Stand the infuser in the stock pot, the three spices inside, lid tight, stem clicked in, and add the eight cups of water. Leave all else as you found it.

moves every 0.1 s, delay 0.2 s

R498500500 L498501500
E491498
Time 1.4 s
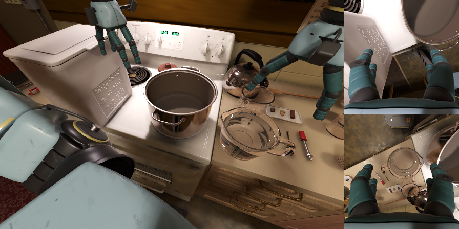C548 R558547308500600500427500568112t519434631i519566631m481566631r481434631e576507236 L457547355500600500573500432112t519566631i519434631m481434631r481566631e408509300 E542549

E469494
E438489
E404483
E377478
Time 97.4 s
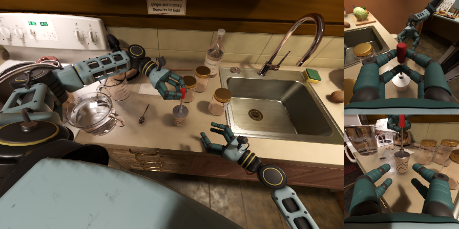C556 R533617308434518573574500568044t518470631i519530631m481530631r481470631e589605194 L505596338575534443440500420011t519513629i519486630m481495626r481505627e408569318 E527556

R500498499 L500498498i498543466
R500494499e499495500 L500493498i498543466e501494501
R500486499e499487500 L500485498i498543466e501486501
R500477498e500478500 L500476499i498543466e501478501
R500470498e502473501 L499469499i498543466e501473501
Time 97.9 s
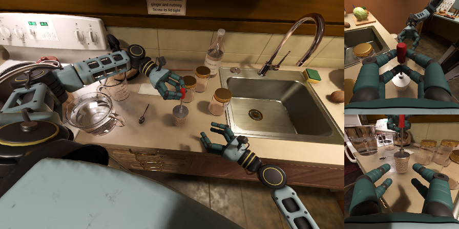C556 R533617308434518573574500568044t518470631i519530631m481530631r481470631e589605194 L505596338575534443440500420011t519513629i519486630m481495626r481505627e407568317 E527556

R500467498e502472501 L499466499i498543466e501471501
R500468499e502472501 L500467498i498543466e501472501
R500471499e500473501 L500470498i498543466e501473501
R500472499e500473501 L500472498i498543466e501473501
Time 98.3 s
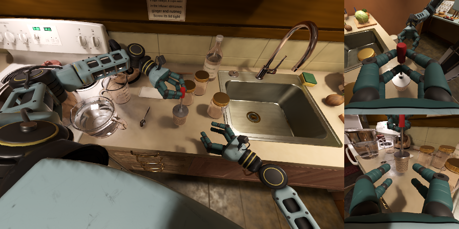C556 R533616308434518573574500568044t518470631i519530631m481530631r481470631e589605194 L505594338575534443440500420011t519513629i519486630m481495626r481505627e407568318 E527556

R500472498e500473500 L500472499i498543466e501473501
R500473498e500474500 L500473499i498543466e501474501
R500474498e499475500 L500474499i498543466e501475501
R500479499e497476500 L500478498i498543466e502476501
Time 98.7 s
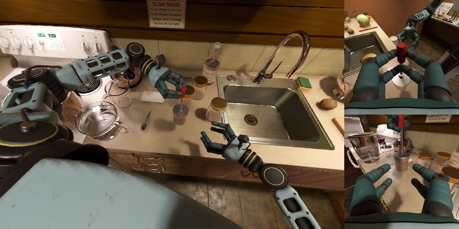C556 R533615308434518573574500568044t518470631i519530631m481530631r481470631e589604194 L505594338575534443440500420011t519513629i519486630m481495626r481505627e407567318 E527556

R500486499e497482500 L500485498i498543466e502482501
Li498543466
Li498543466
Li498543466
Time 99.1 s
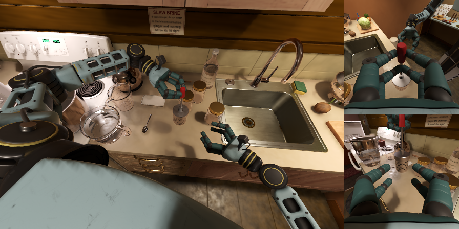C556 R533617308433518573574500568044t518470631i519530631m481530631r481470631e589605194 L505596338575534443440500420011t519513629i519486630m481495626r481505627e407568318 E527556

Li498543466
Li498543466
Li498543466
Li498543466
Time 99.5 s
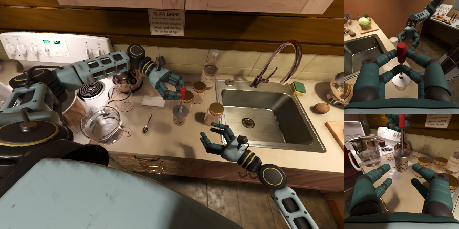C556 R533617308434518573574500568044t518470631i519530631m481530631r481470631e589605194 L505596338575534443440500420011t519513629i519486630m481495626r481505627e407568317 E527556

Li498543466
Li498543466
R500499499500500499500 L500496498i498543466
R501499500501500494500 L500487498i497543466
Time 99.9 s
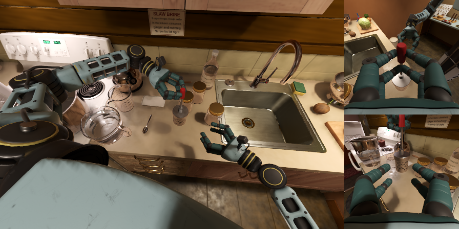C556 R533617308434518573574500568044t518470631i519530631m481530631r481470631e589605194 L505596338575534443440500420011t519513629i519486630m481495626r481505627e407568318 E527556

R501498501501500487500 L499476499500499500500i497543466
R501497503501500478500 L494467501500495500500i497543466
R502497504501501471500 L487463503500490500500i497543466
R503497506501501467500 L476466505500482500500i497543466
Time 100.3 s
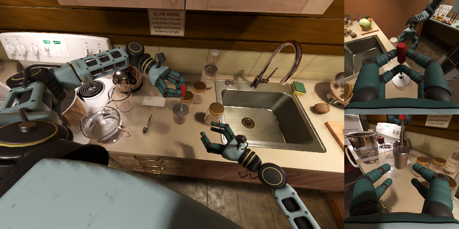C556 R533617309437528573572487568044t518470631i519530631m481530631r481470631e591604196 L504589338577535446442500418011t519513629i519486630m481495626r481505627e406566317 E527556

R503497507502502464500 L468473508500476499500i497543466
R503497508502502463500 L462479509500472499500i497543466
R504498508502502462500 L461483510500470499500i497543466
R504499508502502462500 L462485510500470500500i497543466e469455451
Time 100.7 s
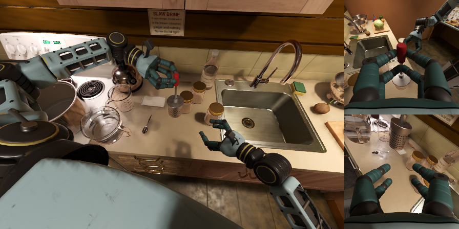C556 R534617312454549574562458566044t518470631i519530631m481530631r481470631e590606202 L494580342589534469467500406011t519513629i519486630m481495626r481505627e393556307 E527556

R505499508502501463500 L464487510500470500500i497543466e475468450
R505501508501501463500 L464488510500470500500i497543466e479480448
R504501507501501463500 L463489510500469500500i497543466e482486445
R502502507501501464500 L463491510500469500500i497543466e487492448
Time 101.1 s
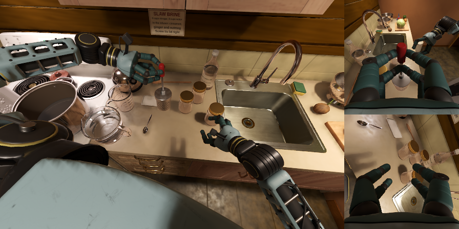C556 R536618315476562575542437565044t518470631i519530631m481530631r481470631e587609212 L483576346594534498497501400011t519513629i519486630m481495626r481505627e384543290 E527556

R501502506501501467500 L463492510500470500500i497543466e489496448
R501502504501501473500 L464493510500470500500i497543466e493499452
R502501503501501480500 L465494510500470500500i497543466e496499455
R502501501501501488500 L467496509500471500500i497543466e499497460
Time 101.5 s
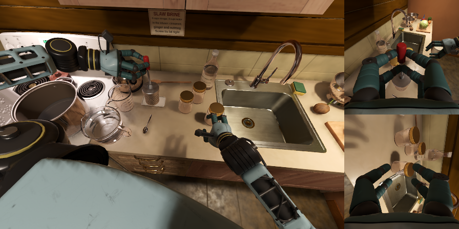C556 R537619318505565576513424564044t518470631i519530631m481530631r481470631e584610222 L469574352587534535537500407011t519513629i519486630m481495626r481505627e380541272 E527556

L469496508501473500500i497543466e502494467
L475497507501477499500i497543466e502492475
L481497505501483499500i497543466e503491484
L489498502500490500500i497543466e502494491
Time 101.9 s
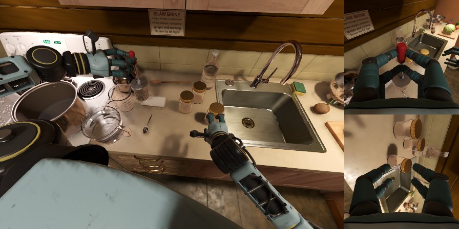C556 R538619319510564576508423563044t518470631i519530631m481530631r481470631e582610225 L459573356573534560563500423011t519513629i519486630m481495626r481505627e379539260 E527556

Li497543466e501497496
Li497543466
Li497543466
Li496543466
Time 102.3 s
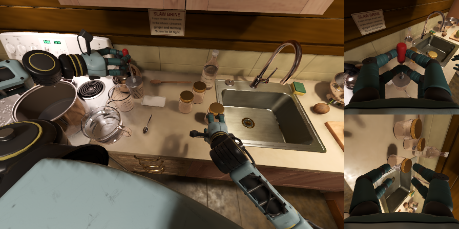C556 R538619319510564576508423564044t518470631i519530631m481530631r481470631e582610225 L457573357569534564568500427011t519513629i519486630m481495626r481505627e380538258 E527556

Li496543466
Li496543466
Li496543466
R501500497 Li496543466
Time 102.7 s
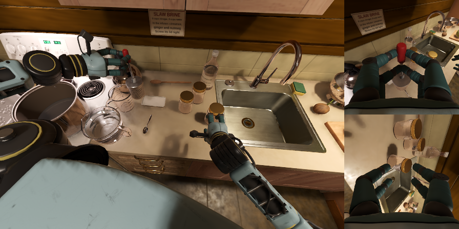C556 R538619319510564576508423564044t518470631i519530631m481530631r481470631e582610225 L457573357569534564568500427011t519513629i519486630m481495626r481505627e380538258 E527556

Li496543466
L501498497i496543466
Li496543466
Li496543466
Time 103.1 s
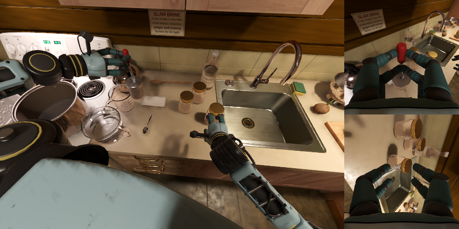C556 R538619318510564576508423564044t518470631i519530631m481530631r481470631e583610224 L457573357569534564568500427011t519513629i519486630m481495626r481505627e380538258 E527556

L501499498i496543466
Li496543466
Li496543466
Li496543466
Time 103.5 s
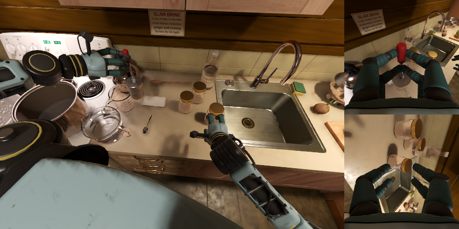C556 R538619318510564576508423564044t518470631i519530631m481530631r481470631e583610224 L457573357569534564568500427011t519513629i519486630m481495626r481505627e380538258 E527556

Li496543466
Li496543466
Li496543466
Li496543466
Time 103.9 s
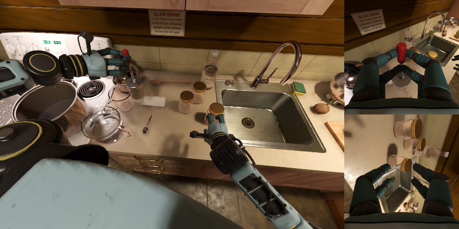C556 R538619318510564576508423564044t518470631i519530631m481530631r481470631e583610224 L457573357569534564568500427011t519513629i519486630m481495626r481505627e380538258 E527556

Li496543466
Li496543466
Li496543466 E499498
Li496543466 E495493
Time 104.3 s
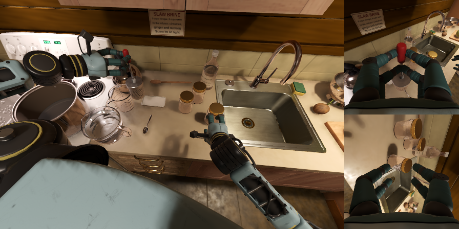C556 R538619318510564576508423564044t518470631i519530631m481530631r481470631e583610224 L457573357569534564568500427011t519513629i519486630m481495626r481505627e380538258 E527556

Li496543466 E492490
Li496543466
Li496543466
Li496543466
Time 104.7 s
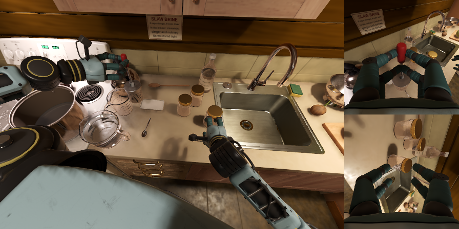C554 R536620319508564576506423564044t518470631i519530631m481530631r481470631e583610226 L454574355567534565570500428011t519513629i519486630m481495626r481505627e379538255 E525555

Lm500531473
Lr500469473
Lm500530473r500470473
Lm500529474
hold
Lm500530474
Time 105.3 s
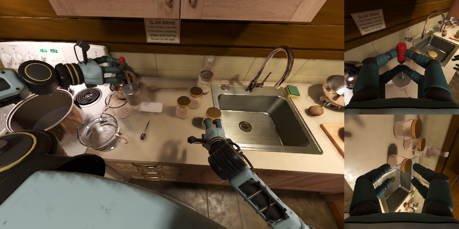C554 R535620319508564576506423564044t518470631i519530631m481530631r481470631e583610226 L453574355567534566570500429011t519513629i519486630m481495626r481505626e379538254 E525554

B498504500
Lr500469474 B494510499
Lm500531474 B489517499
B485524499
B482530499
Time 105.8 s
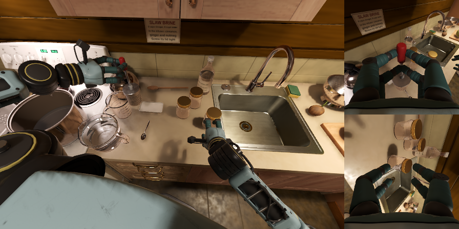C554 R535620318507564576506423564044t518470631i519530631m481530631r481470631e581610226 L453574355567535566570500429011t519513629i519486630m481495626r481505626e377538253 E525554

Li495543466m500532474r500468474 B478536498
Li495543466 B475542497
Li495543466 B472547497
Li495543466 B469550497
